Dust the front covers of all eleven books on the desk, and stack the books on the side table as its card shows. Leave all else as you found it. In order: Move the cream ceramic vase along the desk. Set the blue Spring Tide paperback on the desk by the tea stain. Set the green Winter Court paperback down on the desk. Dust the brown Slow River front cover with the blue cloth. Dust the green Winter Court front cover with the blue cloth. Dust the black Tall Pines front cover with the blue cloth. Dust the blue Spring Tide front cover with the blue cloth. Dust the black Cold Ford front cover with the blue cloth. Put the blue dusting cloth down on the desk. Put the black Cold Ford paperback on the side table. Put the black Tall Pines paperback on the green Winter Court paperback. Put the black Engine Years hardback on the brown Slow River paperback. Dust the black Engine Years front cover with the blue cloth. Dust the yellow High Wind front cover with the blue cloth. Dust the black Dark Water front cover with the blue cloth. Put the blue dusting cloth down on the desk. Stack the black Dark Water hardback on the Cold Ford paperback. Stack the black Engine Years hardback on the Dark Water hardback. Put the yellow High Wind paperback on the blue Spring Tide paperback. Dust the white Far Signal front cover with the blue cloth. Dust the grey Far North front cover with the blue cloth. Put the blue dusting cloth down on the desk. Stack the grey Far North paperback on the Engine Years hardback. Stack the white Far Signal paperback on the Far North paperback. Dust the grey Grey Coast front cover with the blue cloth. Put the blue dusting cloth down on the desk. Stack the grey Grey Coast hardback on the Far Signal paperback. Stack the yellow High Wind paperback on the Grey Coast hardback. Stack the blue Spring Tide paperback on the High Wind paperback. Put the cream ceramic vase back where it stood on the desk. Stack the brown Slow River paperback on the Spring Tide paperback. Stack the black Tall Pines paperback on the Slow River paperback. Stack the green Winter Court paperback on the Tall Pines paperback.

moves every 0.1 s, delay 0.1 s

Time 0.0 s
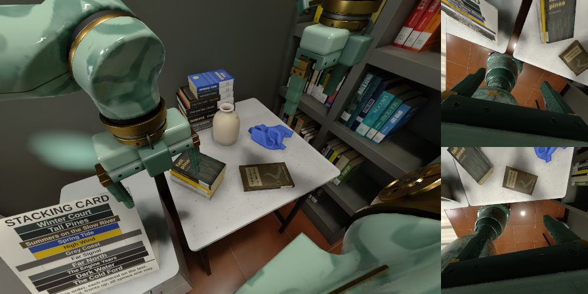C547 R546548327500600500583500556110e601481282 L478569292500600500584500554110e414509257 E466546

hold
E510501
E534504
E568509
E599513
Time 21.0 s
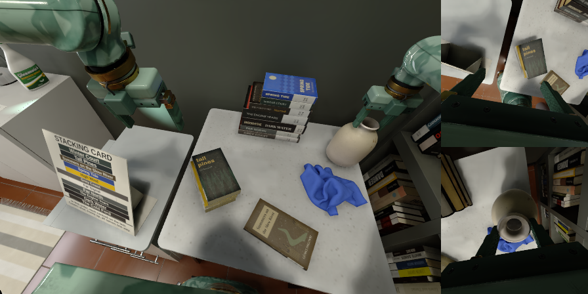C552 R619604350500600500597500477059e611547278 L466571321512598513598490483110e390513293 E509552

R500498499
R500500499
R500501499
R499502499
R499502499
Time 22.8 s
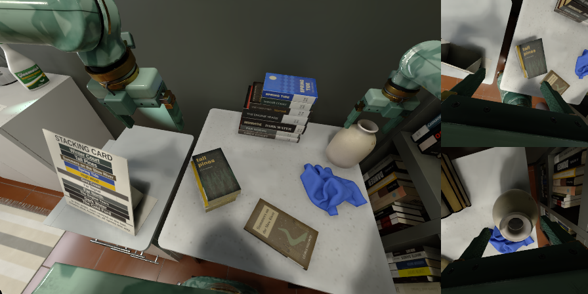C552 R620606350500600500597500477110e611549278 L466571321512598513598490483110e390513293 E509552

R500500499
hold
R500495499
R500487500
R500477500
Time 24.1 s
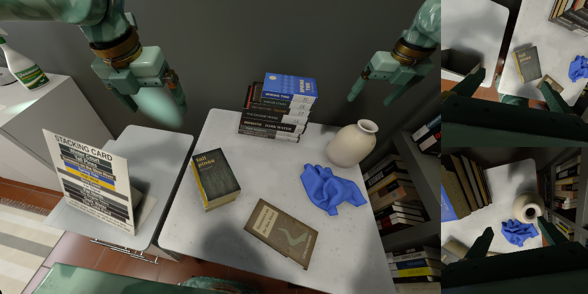C552 R608581356499600507598502480088e609538281 L468565331514598514598488484110e393511295 E509552

R455473521508497502490 L507478534501499498500
R456473521508497501500 L507478533502499498500
R456472521508496501491 L507478533502498497500
R456472520508496501500 L507478533502498497500
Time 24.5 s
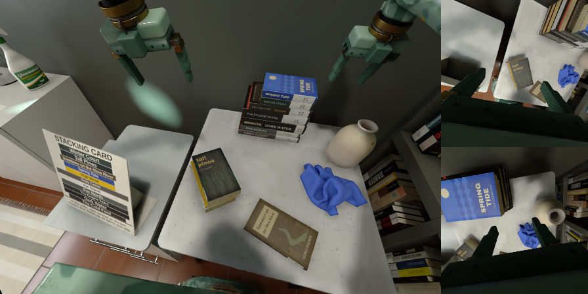C552 R589570366497598518599506485068e601533286 L472556345517597515598485486110e400508299 E509552

R457473520508497502496 L507480532502498498500
R465478516506497502500 L506483526
R476484511505498501500 L504488518501499499500
R487491506 L502493510
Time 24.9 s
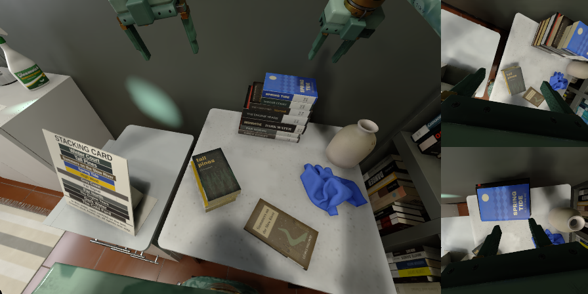C552 R572559374494596527599509491055e590528292 L475548358519597517598482488110e408506303 E509552

hold
hold
R500499499 L500499499
hold
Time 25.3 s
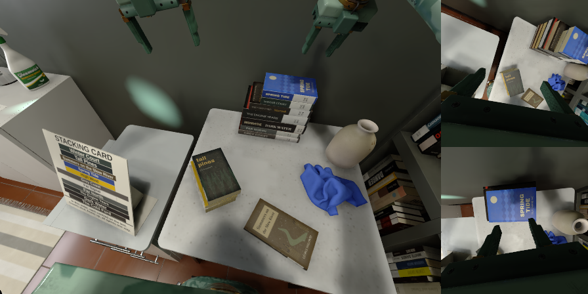C552 R569557376493595530599510492055e587527292 L475546361520596517598482488110e410506304 E509552

hold
hold
hold
L499499499
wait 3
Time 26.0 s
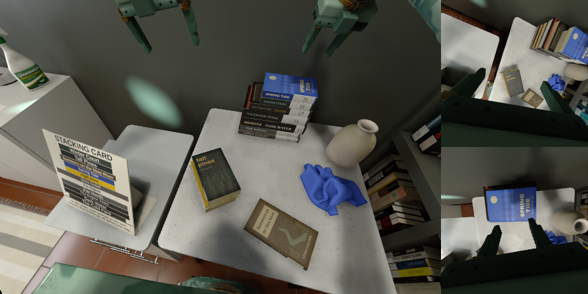C552 R568557376493595530599510492055e587527292 L475546361520596518598482488110e410506304 E509552

B500495494
B500483480
B500469462
B500458448
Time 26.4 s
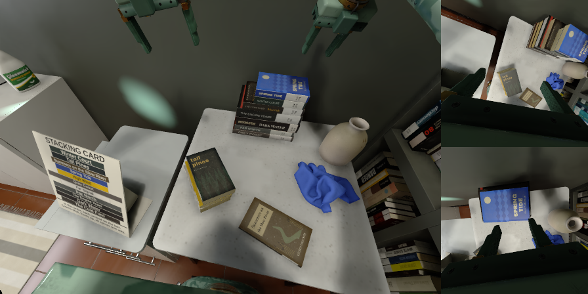C552 R569557376494595530599509492055e586527294 L475546361521596518597481488110e409506302 E509552

B500453442
L501499499 B500455445
B500464456
B500479474
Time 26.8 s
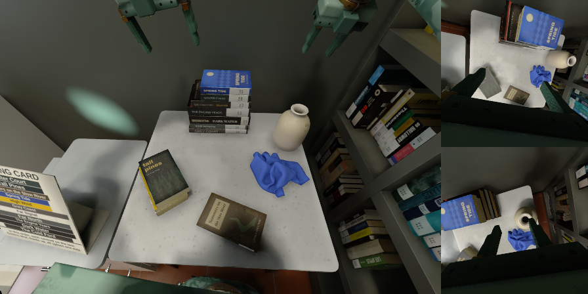C552 R568557376493595530599510492055e583527294 L475546361520596518598482488110e406506302 E509552

hold
hold
hold
hold
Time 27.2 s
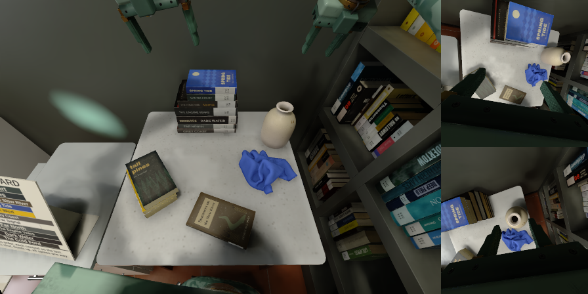C552 R568557376493595530599510492055e588527292 L475546361520596518598482488110e411506304 E509552

hold
hold
hold
hold
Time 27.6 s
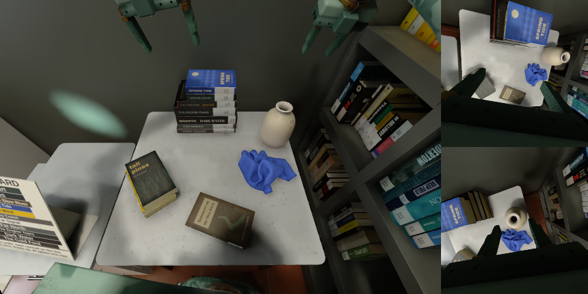C552 R568557376493595530599510492055e587527292 L475546361520596518598482488110e410506304 E509552

hold
hold
hold
R500504500e500506501 L500504500e500506502
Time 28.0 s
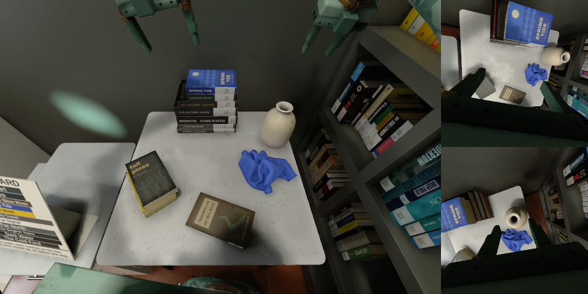C552 R568557376493595530599510492055e587527292 L475546361520596518598482488110e410506304 E509552

R500511500e502516503 L500511500e499516505
R500519501e504525505 L500519501e497523507
R500525501499500500500e507529505 L500525501499500500500e496526507
R500526500e508530505 L500525500e497527507
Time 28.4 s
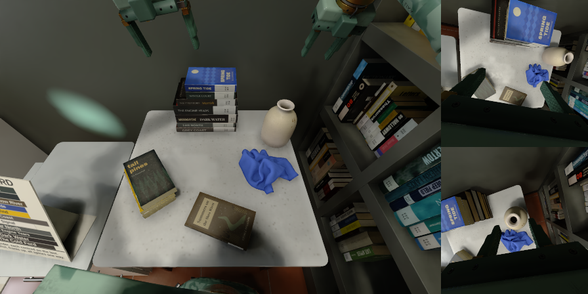C552 R568559375493595529599510492055e588529292 L475548360520596517598482488110e409508304 E509552

R500523499e509528505 L500522499e497526507
R500521499e509527505 L500521499e497525506
R500521500e508526505 L500521500e497524506
R500521500e508525505 L500521500e497524507
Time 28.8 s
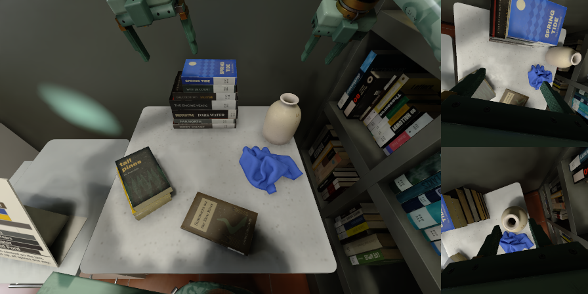C552 R567560370493595529599509492055e591531290 L474549355520596517598482488110e407509302 E509552

R500519499e508522505 L500519499e497522506
R500519499e508521504 L500519499e497521506
R500517499e508520504 L500517499e498519505
R500518499e509521505 L500518499e497520506
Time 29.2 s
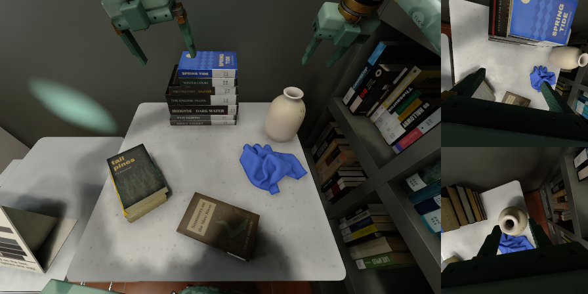C552 R567560366493595529599509491055e594534287 L474549351520596517598482488110e404511301 E509552

R500519499e510522505 L500519499e497522506
R500520498e511521504 L500520499e496524507
R499517498e511518504 L500517498e496521506
R499510498e510513504 L500511497e497517505
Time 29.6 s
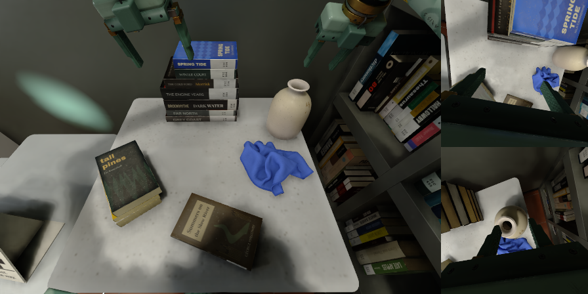C552 R566559361494595529599509491055e597532284 L473548346520596517598482488110e402510298 E509552

R500504498e506506501 L500503497501500500500
R500499498e503500498
Re500498498
R500501498500500500500
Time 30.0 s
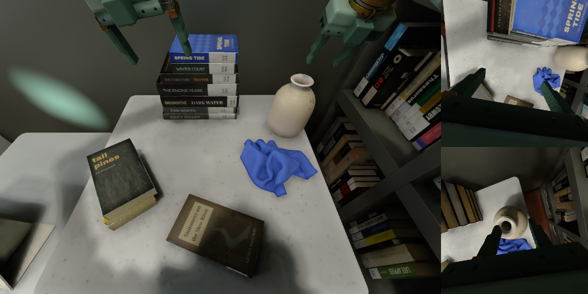C552 R566555359493595530599509492055e599530283 L472544343520596518598482488110e401509297 E509552

R500502501
R500501501500500500496
R493497502501499500500 L501499504
R485496506503499501488 L502498511
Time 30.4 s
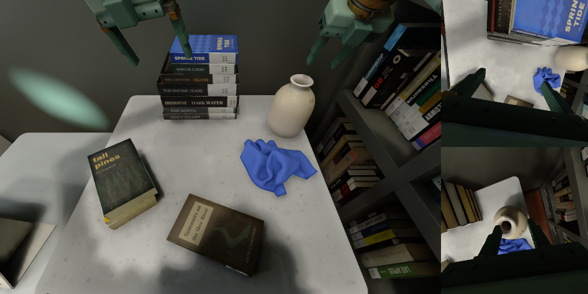C552 R565556359493595530599509492051e599531283 L472545344520596518598482488110e401510297 E509552

R471493514505498501500 L504498522500499498500
R458491521507496501488 L507497532501498497500
R450487524509496501500 L508495538502498497500
R447487525510496502488 L508495540502498497500
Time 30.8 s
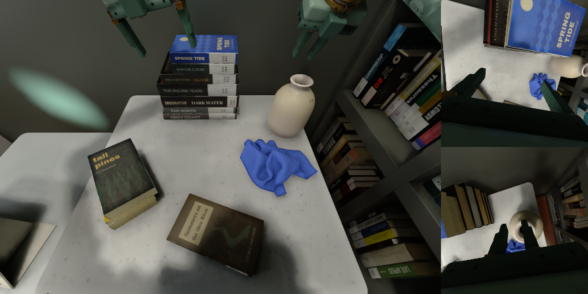C552 R552553366491593536599511497028e591530287 L475544354522596518597479490110e406510300 E509552

R447486525511496502500 L509494540502498497500
R447486525511495502492 L509495541502498497500
R447486525510495502500 L509494540502498497500
R449486525510496501495 L509495539503498498500
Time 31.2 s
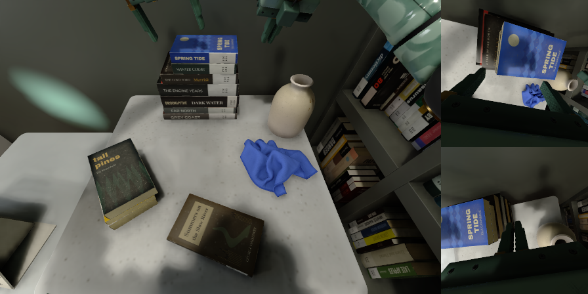C552 R530548377486587547599514504005e574527292 L479542371526595520597475492110e418512306 E509552

R459488519509497501500 L507495531503499498500
R472491513507498501500 L505497521502499499500
R486495507 L503497511
L501498504
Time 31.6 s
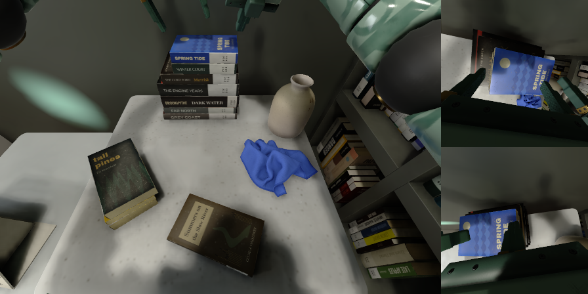C552 R515545384483582555598515509000e556523293 L482541383528594521596473493110e434512309 E509552

hold
hold
hold
hold
R500503498 L501503499
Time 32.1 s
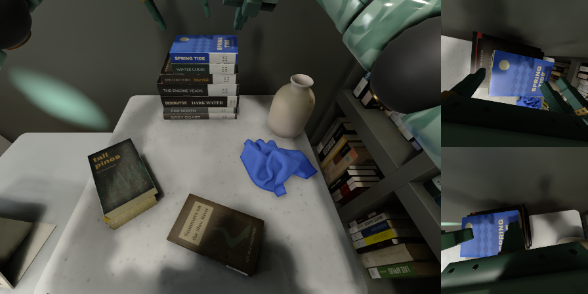C552 R515544385483581555598515509000e554523292 L482541383528593522596473493110e436512309 E509552

R500508496500501500500 L501507498500501499500
R500510495500502500500 L502510499500502499500
R500509495 L502509499
R500506496 L501505498500501500500
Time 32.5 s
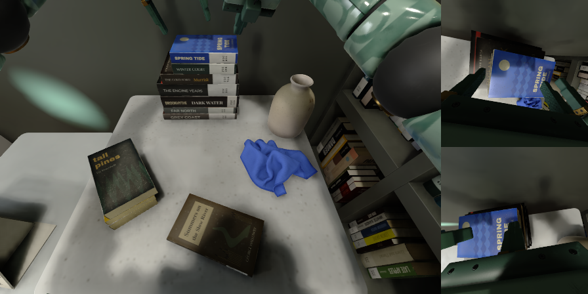C552 R515547383484581556599514508000e557525293 L482543383529593522596472492110e434514309 E509552

hold
hold
hold
L500500500
